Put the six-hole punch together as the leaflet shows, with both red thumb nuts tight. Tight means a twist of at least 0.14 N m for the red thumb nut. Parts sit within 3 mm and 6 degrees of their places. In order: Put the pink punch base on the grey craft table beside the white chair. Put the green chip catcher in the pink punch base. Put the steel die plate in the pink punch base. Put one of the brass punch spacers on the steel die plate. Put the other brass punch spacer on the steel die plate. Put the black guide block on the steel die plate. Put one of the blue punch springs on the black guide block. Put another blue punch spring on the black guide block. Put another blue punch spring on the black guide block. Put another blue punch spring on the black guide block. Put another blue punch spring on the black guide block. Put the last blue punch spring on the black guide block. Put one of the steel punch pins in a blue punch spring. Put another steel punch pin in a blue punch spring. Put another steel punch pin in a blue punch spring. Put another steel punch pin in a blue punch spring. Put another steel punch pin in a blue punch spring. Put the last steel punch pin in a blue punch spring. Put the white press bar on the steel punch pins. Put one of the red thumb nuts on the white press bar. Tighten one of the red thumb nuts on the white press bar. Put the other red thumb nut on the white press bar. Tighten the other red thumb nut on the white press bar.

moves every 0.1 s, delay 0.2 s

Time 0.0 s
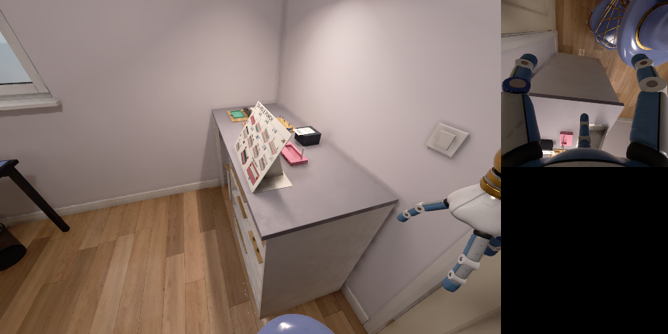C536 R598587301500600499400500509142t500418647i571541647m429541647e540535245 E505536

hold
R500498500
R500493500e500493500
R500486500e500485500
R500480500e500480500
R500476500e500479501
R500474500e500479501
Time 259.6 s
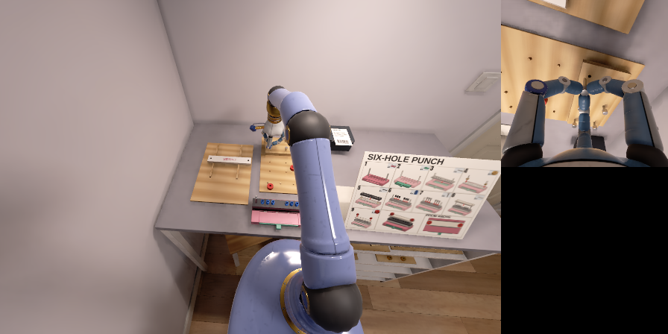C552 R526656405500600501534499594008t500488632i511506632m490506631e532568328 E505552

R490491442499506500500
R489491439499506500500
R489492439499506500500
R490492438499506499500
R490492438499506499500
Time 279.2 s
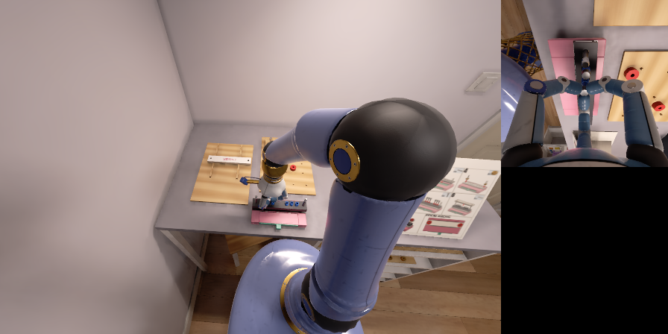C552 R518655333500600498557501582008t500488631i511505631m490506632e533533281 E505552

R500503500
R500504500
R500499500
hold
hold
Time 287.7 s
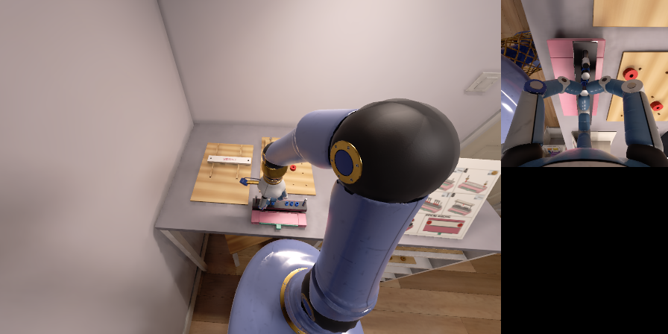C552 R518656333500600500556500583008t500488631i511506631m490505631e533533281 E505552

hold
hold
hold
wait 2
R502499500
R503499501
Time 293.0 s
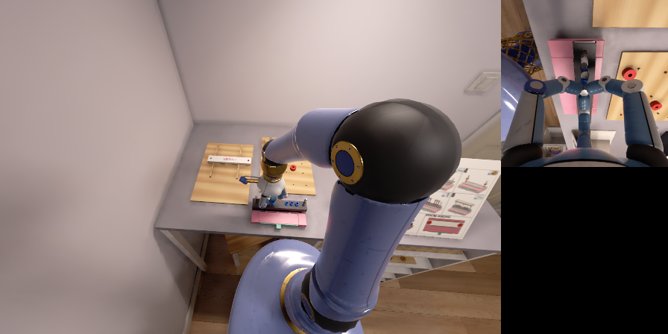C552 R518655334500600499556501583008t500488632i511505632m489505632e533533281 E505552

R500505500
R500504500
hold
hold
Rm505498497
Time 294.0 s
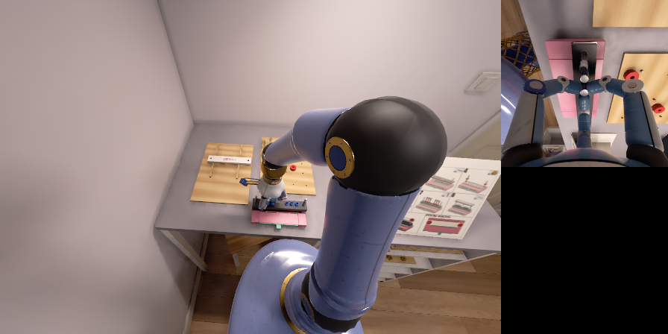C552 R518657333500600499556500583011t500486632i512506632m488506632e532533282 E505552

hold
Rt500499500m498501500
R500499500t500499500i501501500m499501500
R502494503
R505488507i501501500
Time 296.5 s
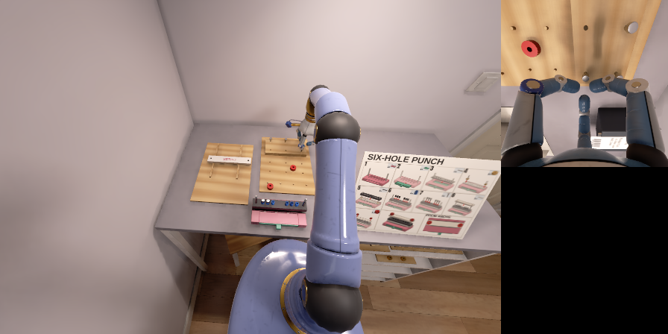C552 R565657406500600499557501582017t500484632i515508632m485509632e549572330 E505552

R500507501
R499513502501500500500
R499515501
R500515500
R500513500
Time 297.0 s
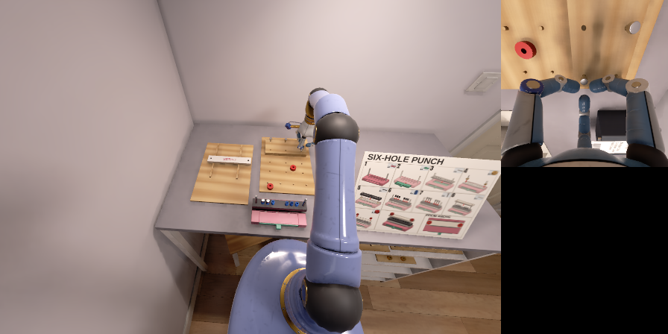C552 R564661407500600500557500582017t500484632i515508632m485509632e549573331 E505552

R500511500
R500506500
hold
hold
Rt500502500i498499500m502499500
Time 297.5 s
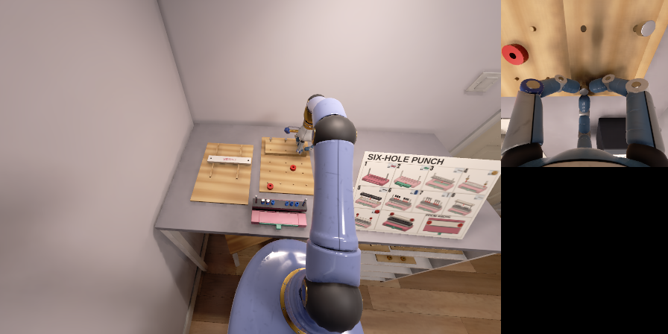C552 R565666407500600500557500582017t500484632i515508632m485509632e549575332 E505552

Rt500505500i496498500m504498500
hold
Rt500504500i496498500m504498500
Rt500498500i500501500m504498500
Rt500500499i499500500m500499500
R500499500t500502498i496498497m502499498
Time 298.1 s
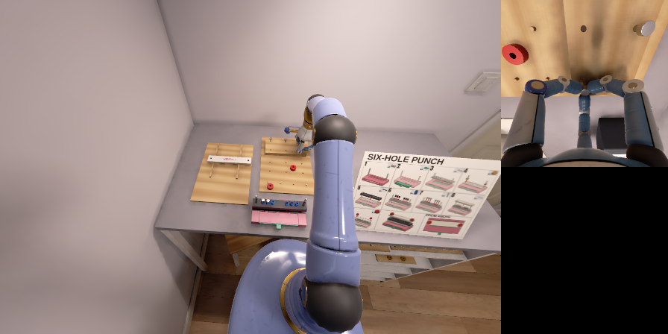C552 R565666407500600500557500582010t500487633i512507633m489506633e549575332 E505552

R500492499t500505498i494496496m504498497
R500485498m504498497
R499483497
R497484495
R494485489
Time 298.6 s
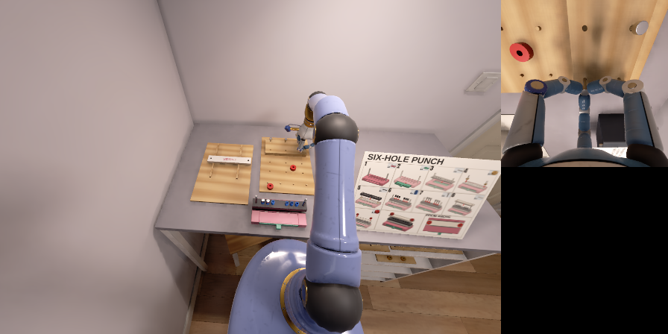C552 R564661406500600501557499582008t500488632i511507632m490506632e548572331 E505552

R490486482
R482489468
R474492455m505498497
R470493447m504498497
R469494443i495496496
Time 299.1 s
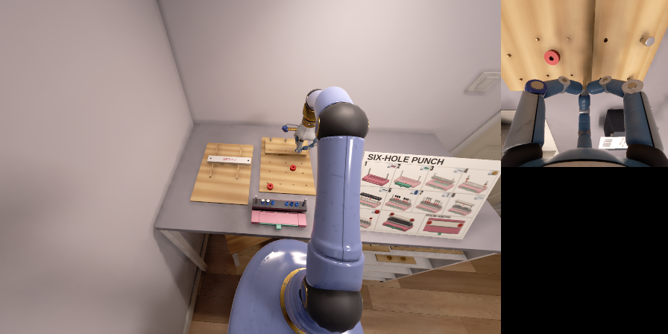C552 R557655393500600501557499582008t500488632i511507632m490506632e544557320 E505552

R468495442t500504497i494495495m505497496
R468495443t500505497
R468494444
R469494445
R470495445
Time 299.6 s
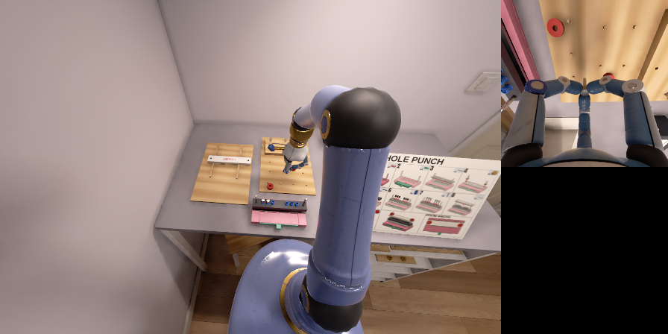C552 R540652363500600502557498582008t500488632i511506632m490506631e537540298 E505552

R472496449
R476496457
R480496464498500500500
R486497475
R490499483
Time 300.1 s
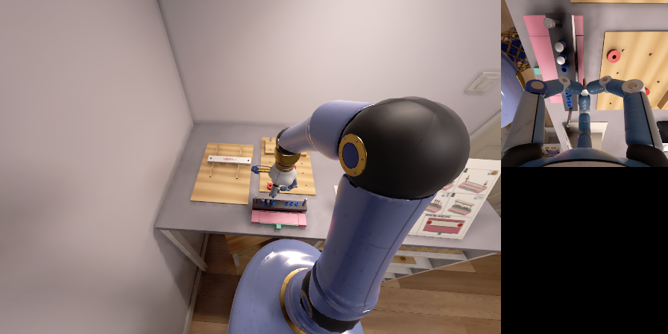C552 R526650338500600501557499582008t500488632i511506632m490506631e535532279 E505552

R495500491
hold
hold
hold
hold
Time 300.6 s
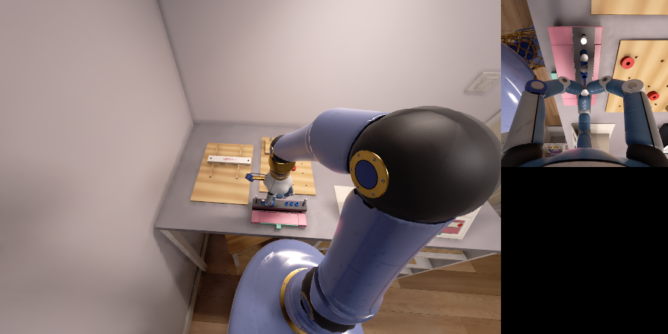C552 R523650333500600500557500583008t500488632i511506632m490506631e536531275 E505552

R499500499
R499500499499500501500
R499501499
R500503500500500500500
R501504500
R501504500
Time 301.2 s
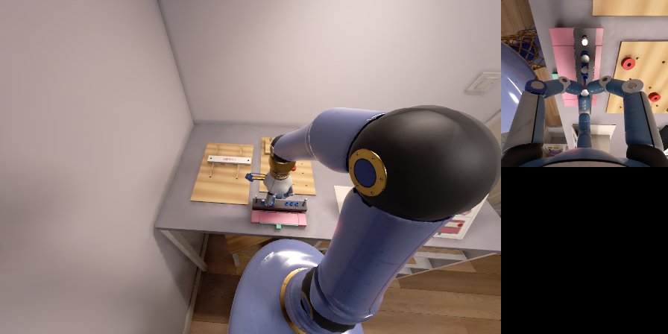C552 R523650333500600499556501583008t500488632i511506632m490506631e535531276 E505552

R500505500
R500505499
R500505499
R500505500
R500506500
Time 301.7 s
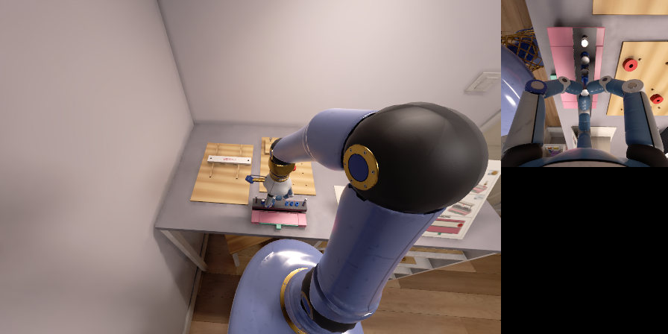C552 R523653333500600500556501583008t500488632i511506632m490506631e535532278 E505552

R500505500
R500504500
R501504500
R500505500
R500504500
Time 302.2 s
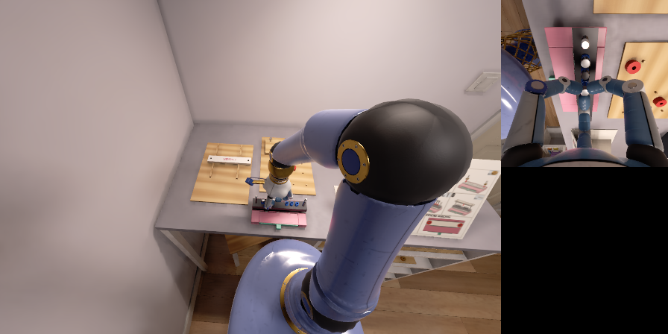C552 R523656333500600500556501583008t500488632i511506632m490506631e534533280 E505552

R500502500
hold
hold
Rt500503498i497497498m503498499
Rt500501500i499499500m501500500
Rt500499500i501500500m499500500
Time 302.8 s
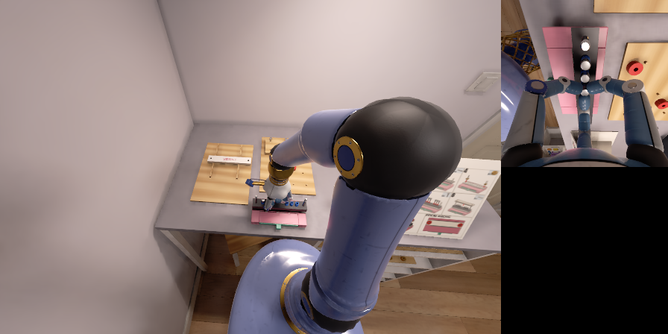C552 R523657333500600500556501583008t500488632i511506632m490506631e534533281 E505552

Rt500498500i501501500m499501500
Rt500498499i501501499m498501499
Rt500498499i502501499m498501499
Rt500498500
Ri501501500m498501500
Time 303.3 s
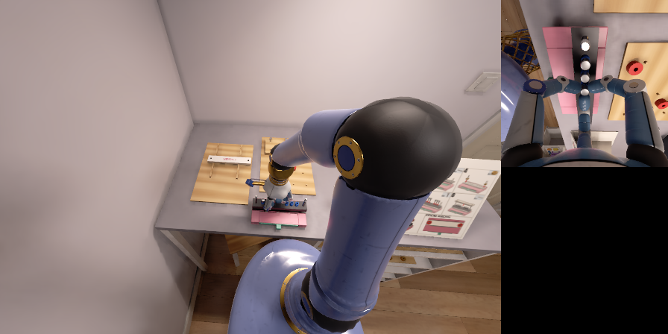C552 R523657333500600500556501583012t500486632i513507632m488507631e534533281 E505552

R500497502t500498501m498501501
R500491506500501500500
R501488517501504500500i501500501
R502494537501508500500
R503500554501511501500
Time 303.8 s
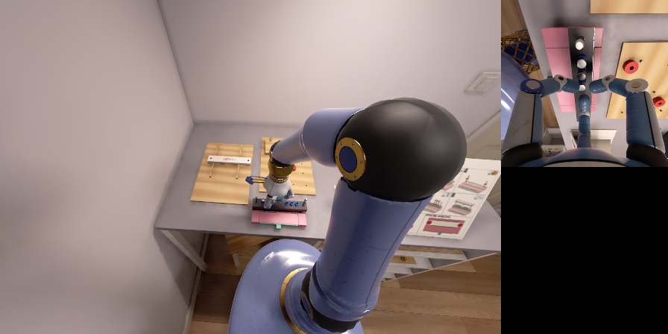C552 R523654336500600500559500581017t500483633i514508632m486508632e534533281 E505552

R504503562501512501500
R504503562502512501500
R503502561503513500500
R503502563503513500500
R503503563503513501500
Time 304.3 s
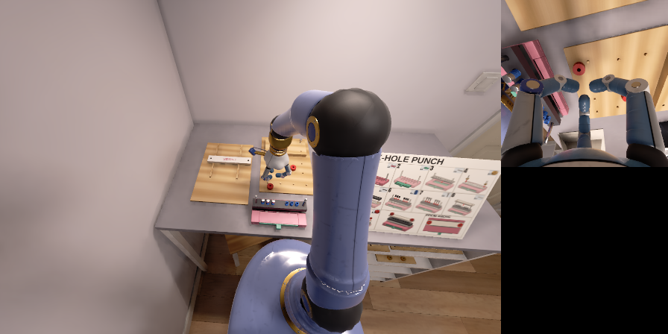C552 R525655367499600502575500566017t500483633i515508633m486508632e531543302 E505552

R503503563503513501500
R503503562503512501500m500500501
R503503561503512501500
R503503559503512500500
R503502554502511500500
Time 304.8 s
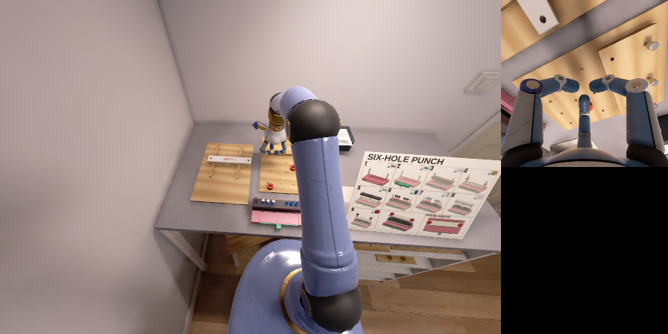C552 R527656401499600505588499547018t500483633i515508633m485508633e529562323 E505552

R502502545502509501500
R502502535503507501500
R501502526502505500500
R500501517501503500500
R500501508
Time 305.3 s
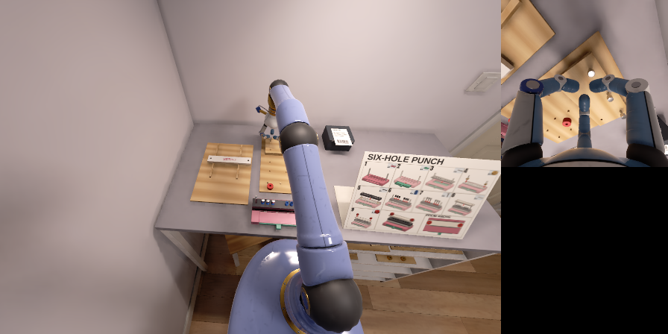C552 R528657423499600507595498532018t500483633i515508633m485508633e531588338 E505552

hold
R500499500501500500500
hold
hold
R500505500500508501500
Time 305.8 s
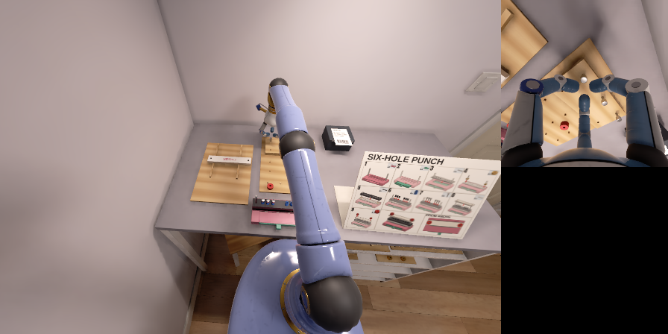C552 R528657425499600508595498531018t500483633i515508633m485508633e532592339 E505552

R500509500500516502500
R500512500500518501500
R500513500500515501500
R499515500500509501500
R500514500
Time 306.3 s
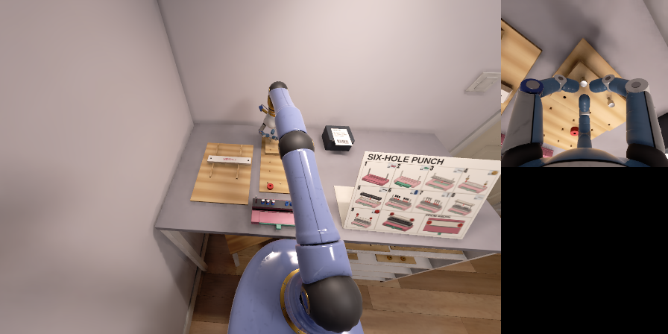C552 R528662425499600508600500508018t500483633i515508633m485508633e531593339 E505552

R500509500
hold
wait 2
Rt500505500i496498500m505497500
hold
Rt500505500i495498500m505497500
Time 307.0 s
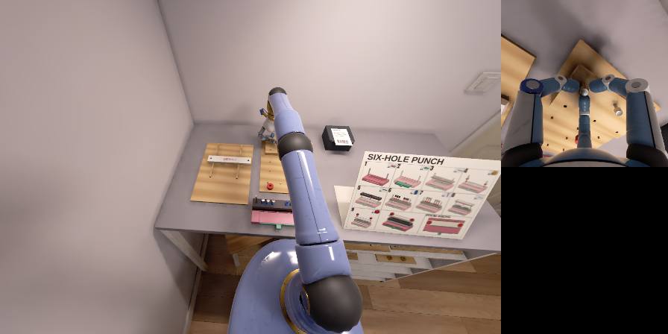C552 R528666425499600508600500506017t500483633i515508633m486508633e531594339 E505552

Rt500500499i498499500m501500500
Rt500501498i497499497m503498497
Rt500504497i495497495m506497495
R500496500t500506497i493496495m508496494
R500488499t500505497
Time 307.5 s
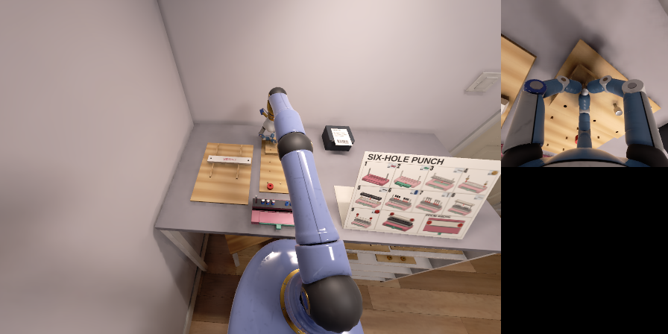C552 R528666425499600508600500506009t500487632i511506632m489506633e531594339 E505552

R501483497
R501483495
R502484491
R503485486499501500500t500504498
R506487473499502500500
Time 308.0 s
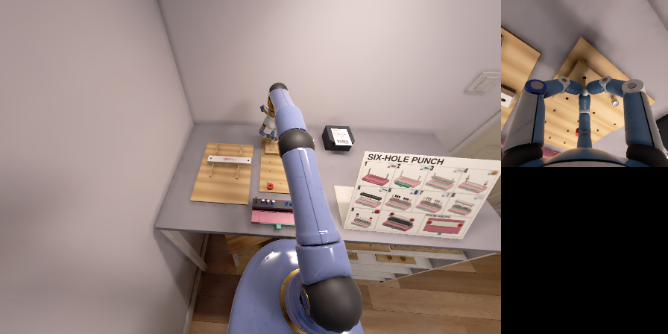C552 R528659424499600508600501506008t500488632i511506632m490506632e530586337 E505552

R509490457499502500500
R510491444499502499500
R511492439499503499500
R512493437499503500500
R513493437498503500500
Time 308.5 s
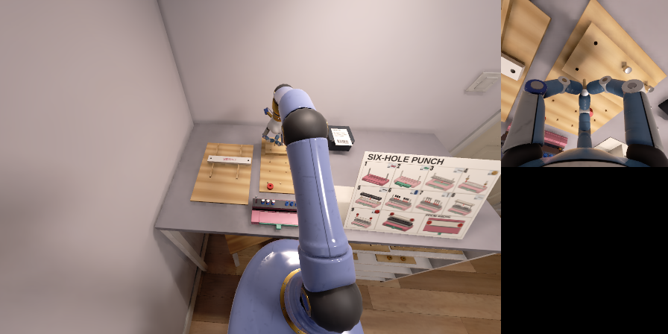C552 R532654403500600508600500502008t500488632i511506632m490506632e529558320 E505552

R512493437
R512493437498502499500
R512493437497503500500
R512493436497503500500
R512493438498503500500
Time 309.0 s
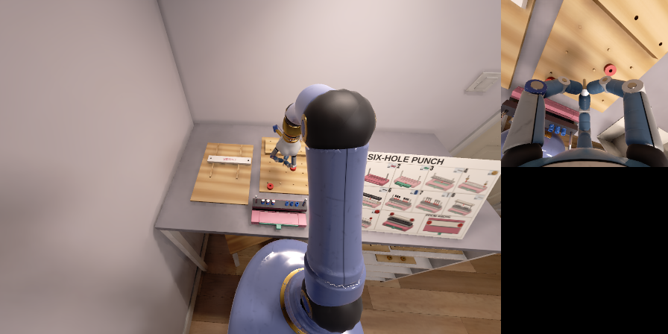C552 R538650369500600508600500498008t500488632i511506632m490506632e532539296 E505552

R512494441498503499500
R511495447
R508496457498501500500
R506500469498502500500m506496496
R504506483
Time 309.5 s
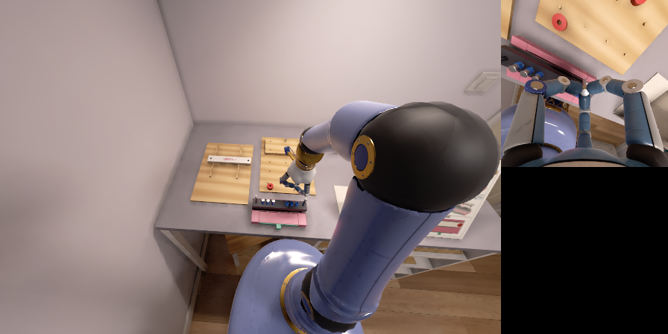C552 R544647336500600506600501493008t500488632i511506632m490506632e539530272 E505552

R502508494
hold
hold
hold
hold
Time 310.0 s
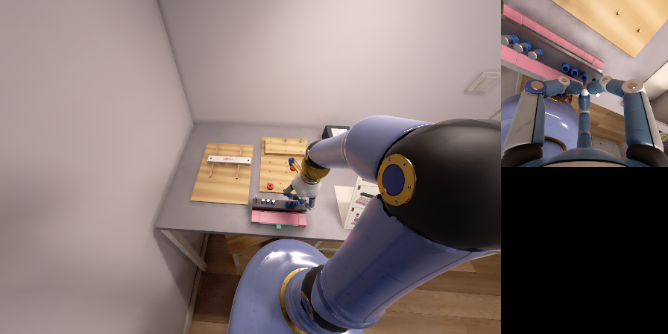C552 R545650331500600505600500492008t500488632i511506632m490505632e540530270 E505552

R500500500499500500500
R500500500499500502500
R500501500
R500502500
R500503500
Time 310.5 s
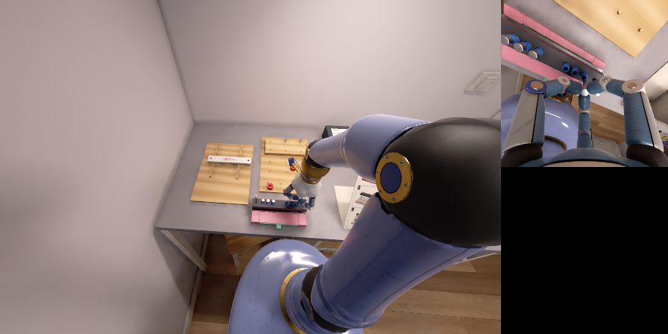C552 R545650331499600504600502492008t500488632i511506632m490505632e540530271 E505552

R501503499
R501504499
R500505500
R499505500
R499505500
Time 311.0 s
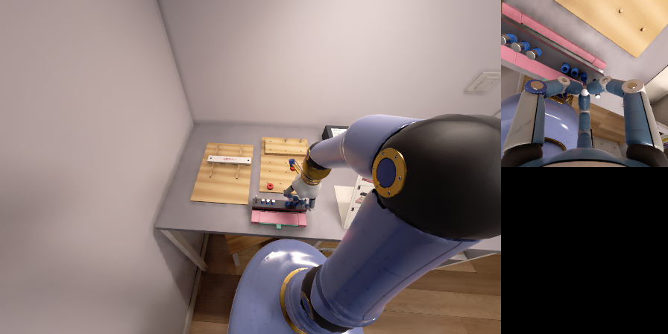C552 R545652331498600504600502492008t500488632i511506632m490505632e539531273 E505552

R500505500
R500506500t500504497i494495495
R500505500
R501504500
R501504499
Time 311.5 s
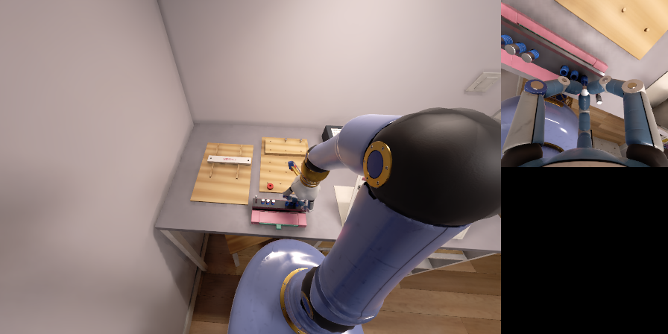C552 R545655331498600504600502492008t500488632i511506632m490505632e539531275 E505552

R500505499
R500499500
Ri494497497m505497497
hold
hold
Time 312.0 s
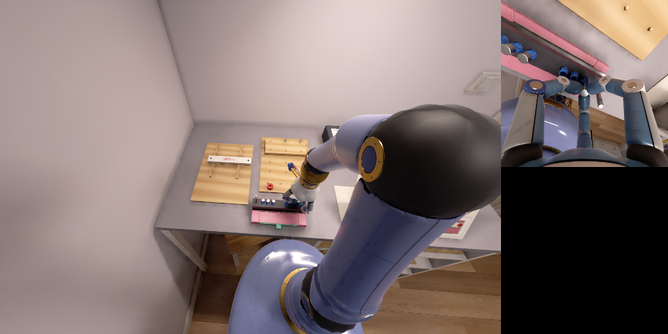C552 R545655331498600504600502492008t500487632i511505631m490505632e538531276 E505552

hold
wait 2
R500500499
R501500498499500501500
hold
R501499501
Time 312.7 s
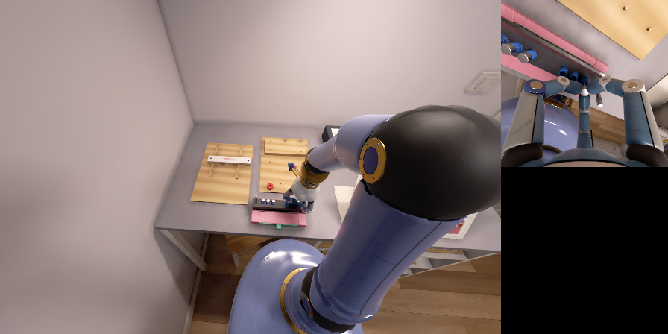C552 R545656330498600503600502492008t500487632i511506631m490505632e539531276 E505552

hold
R500500502
R499500501
R498500501
R498500499
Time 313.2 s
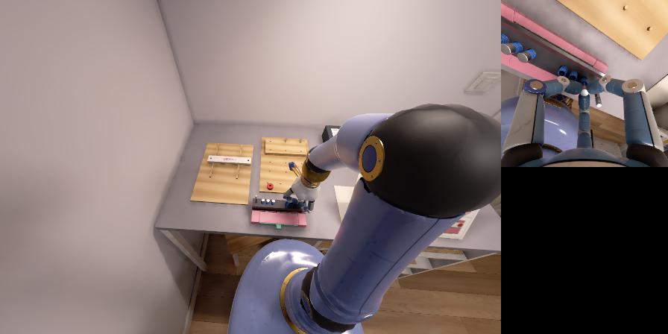C552 R545655331498600503600503492008t500487632i511506632m490505632e539531276 E505552

hold
R499500498
R500500498
R501499499
R502499500
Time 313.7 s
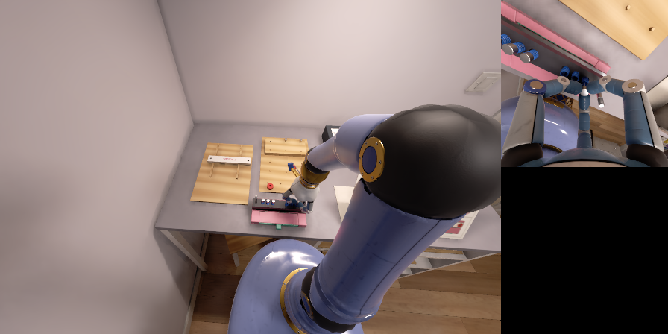C552 R544656330498600503600503492008t500487632i511506631m490505632e539531276 E505552

hold
R500500501
R500501501
R500503501
R500504500
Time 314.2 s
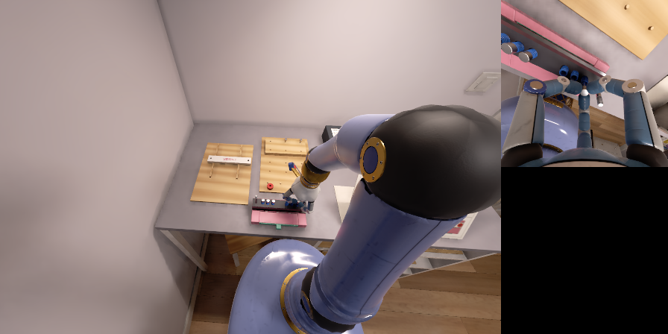C552 R545656331497600503600503492008t500487632i511506632m490505632e539531276 E505552

R500503500
R500502500
hold
hold
hold
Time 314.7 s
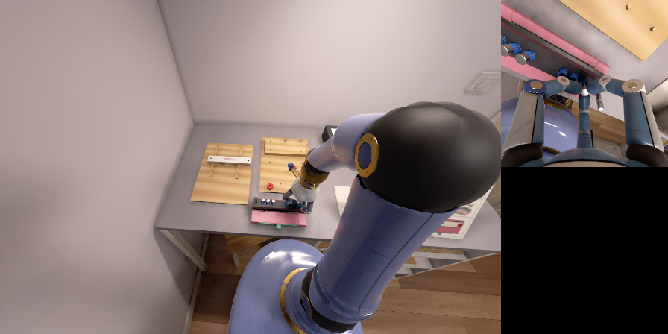C552 R545657331497600503600503492008t500487632i511506632m490505632e538532278 E505552

Rt500503499i497497498m504498498
Rt500501500i499499500m501500500
Rt500499500i501500500m499500500
Rt500498499i501501499m499501499
Rt500498499i501501499m498501499
Rt500498500i502501500m498501500
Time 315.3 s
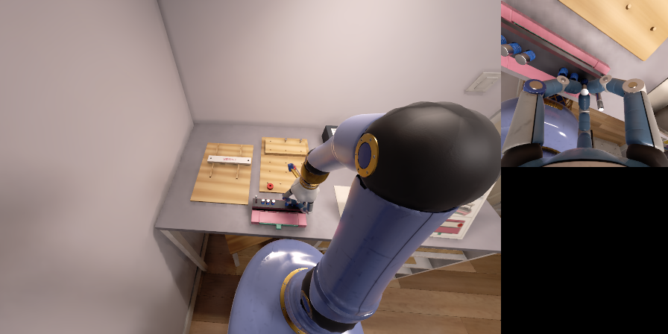C552 R545657331497600503600503492011t500486632i513506632m489506633e538532278 E505552

hold
Ri501501500m497502500
R500495499i500501500
R500485499t500499500
R500478505i500501501
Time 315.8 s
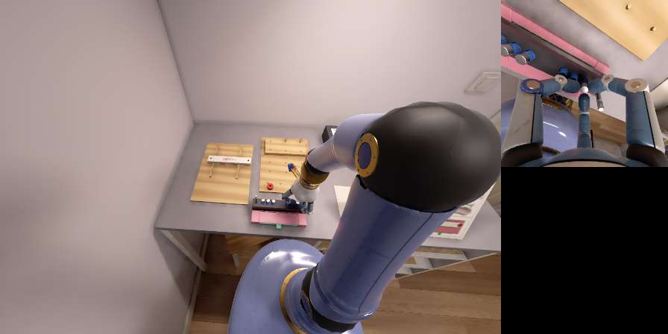C552 R545656330497600503600503492016t500484632i514507632m486508632e538532277 E505552

R500479519
R500487535
R501497549500500499500
R501504558
R501507560
